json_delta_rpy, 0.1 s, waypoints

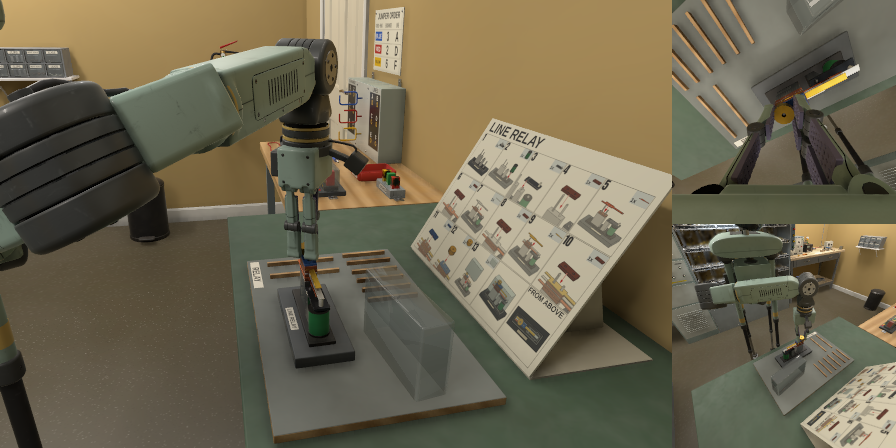R 621 142 979, 0 1 -100, -23 -97 -1, 22. Base. Camera 696 -510 1266, -5 93 -37, 100 5 1

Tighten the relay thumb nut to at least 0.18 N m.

{"arm": {"position": {"x": 1.0, "y": -0.3, "z": 0.1}, "rotation": {"roll": -0.2, "pitch": 0.1, "yaw": -44.4}, "grip": 0.11}, "base": {"forward": 0.3, "left": 0.3, "turn_left": 0.0}}
